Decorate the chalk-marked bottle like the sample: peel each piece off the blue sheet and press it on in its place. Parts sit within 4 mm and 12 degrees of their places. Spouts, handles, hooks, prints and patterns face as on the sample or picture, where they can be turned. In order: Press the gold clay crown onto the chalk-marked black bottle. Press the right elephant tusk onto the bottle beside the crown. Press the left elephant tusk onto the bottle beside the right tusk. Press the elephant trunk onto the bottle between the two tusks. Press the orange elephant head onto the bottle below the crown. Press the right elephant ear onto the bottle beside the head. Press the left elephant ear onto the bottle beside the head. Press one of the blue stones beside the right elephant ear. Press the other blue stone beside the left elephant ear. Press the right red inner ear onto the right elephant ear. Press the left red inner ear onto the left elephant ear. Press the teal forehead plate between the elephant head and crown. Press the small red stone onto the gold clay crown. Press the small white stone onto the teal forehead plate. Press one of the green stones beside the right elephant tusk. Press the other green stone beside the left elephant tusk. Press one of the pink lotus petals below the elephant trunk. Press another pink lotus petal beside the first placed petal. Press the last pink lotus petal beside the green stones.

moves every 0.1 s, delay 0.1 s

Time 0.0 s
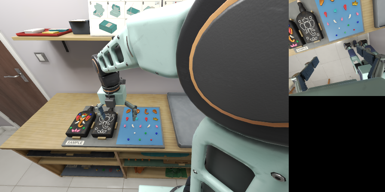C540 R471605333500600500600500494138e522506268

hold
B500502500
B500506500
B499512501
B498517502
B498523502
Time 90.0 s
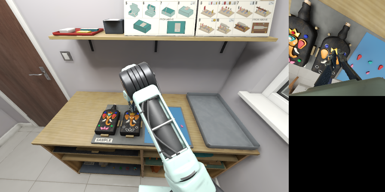C540 R482652394500600500576500565013e496543318

R551504498500483500531
R550505497500483500500
R549506497500483500500
R550506498500483500500
R549507497500483500500
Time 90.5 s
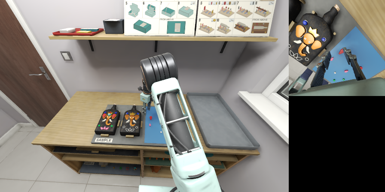C540 R510655393500600500552500586050e511537320

R549508497500483499500
R550508498500483499500e525500505
R549509498500483500500e526501506
R549510497500483500500e529502506
R548512497500483500500e529504506
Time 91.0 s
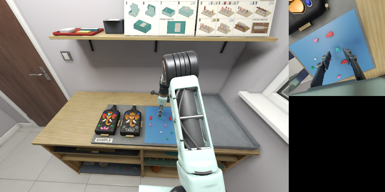C540 R537660391500600500522500598050e526536323

R544514498501483500500
R534514499501486500500
R524513498500489500500
R513510500500493499500
R505506500500496499500
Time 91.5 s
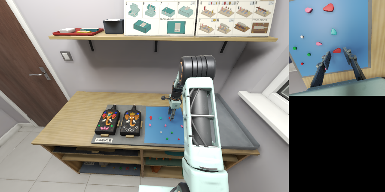C540 R556667390500600500495500600050e540539326

R500503500
hold
hold
hold
hold
R500504499
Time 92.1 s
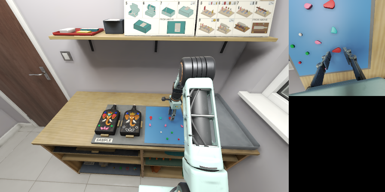C540 R556668390500600500493500600050e541540327

R500509499
R500511500
R500509501
R500507500
R500505500
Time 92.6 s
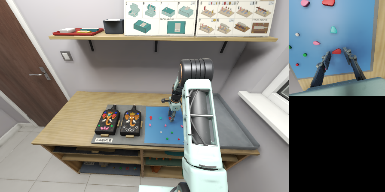C540 R556673390500600500493500600050e541542328

hold
R500502500
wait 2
R500500500500501501497
R500499500500501501492
R500499500500500500500
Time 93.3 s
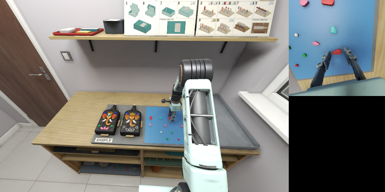C540 R556673390500600500494500600047e542543329

hold
hold
R500500500500500500489
hold
hold
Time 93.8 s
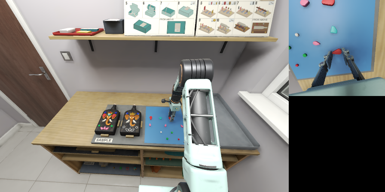C540 R556673390500600500494500600037e542542329

hold
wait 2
R500495500500501500500
R498491500500502500500
R489487498500503500500
R478486497500503500500
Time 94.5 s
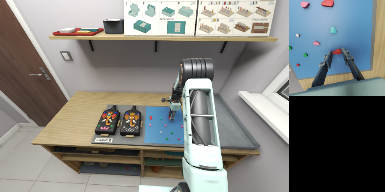C540 R556671390500600500495500600037e541541328

R468485497500504500500
R461485496499504500500
R458486496499504500500
R457487496499504500500e473492491
R458489495499504500500
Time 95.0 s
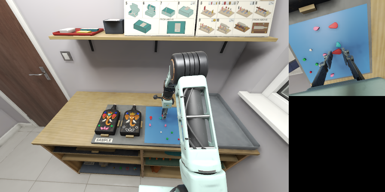C540 R541664388500600500502500600037e531535323

R458490495500504500500
R457490496500504500500
R457490496500504500500
R457491496500504500500
R457492495500505501500
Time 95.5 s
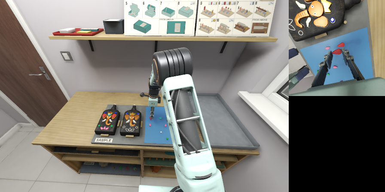C540 R515657386501600500510500599037e518532318

R457493495500505501500
R458494496499504500500
R464497497499503500500e480504495
R474500497500502501500
R485502498500502501500
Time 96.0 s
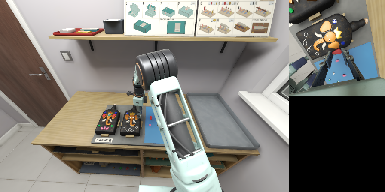C540 R492654384501600500518500598037e507533314

R493503499
R497503500
hold
hold
hold
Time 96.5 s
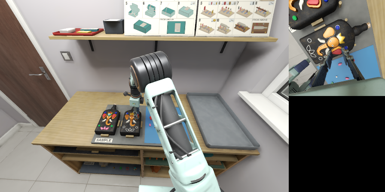C540 R488655383500600500520500598037e505534314

hold
R500501500501499500500
R501503500
R501506499500499500500
R500508499
R500507500
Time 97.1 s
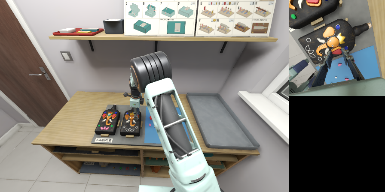C540 R488657383500600500519500598037e505534315

R500504500
hold
hold
R500501500500500499510
R500501500500500500505
hold
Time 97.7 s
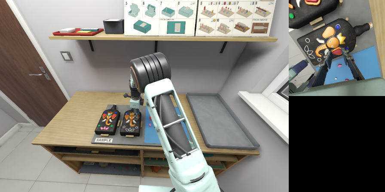C540 R488658383500600500519500598037e504535315

R501500500
R500499500
R500495500
R500491500
R500493500
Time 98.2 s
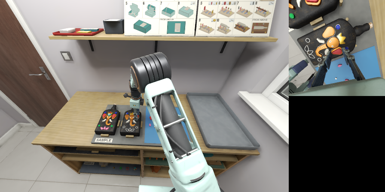C540 R488657383500600500519500598042e505535315

hold
hold
R500500500500500500472
hold
hold
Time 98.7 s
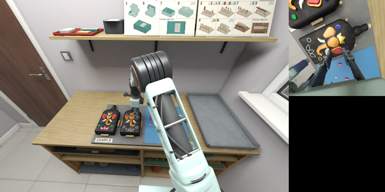C540 R488656383500600500519500598037e505534314

hold
hold
hold
R500501500
R500505500
R500508500
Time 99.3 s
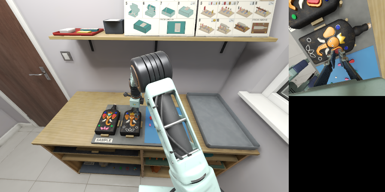C540 R488656383500600500519500598014e505534314

R500506500
hold
hold
R500491500
R503480501
